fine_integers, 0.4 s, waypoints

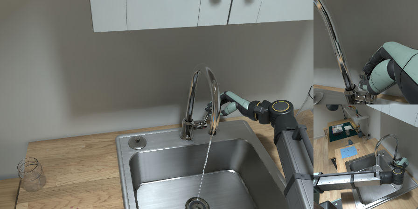R -17 -815 136, 77 -19 -61, 0 -95 30, 4, tips 16 38 124, 21 56 126, 4 58 126, -12 50 122. Camera 340 -130 772, -18 -75 -63, -98 21 3
-1705,-81519,13644,25941,1849,12070,404,1580,3819,12356,2125,5625,12564,431,5820,12601,-1238,5024,12188

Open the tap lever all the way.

-1740,-78871,12307,23731,3164,11054,0,1732,5531,11667,2024,4215,11983,415,4727,12099,-1238,5096,12187
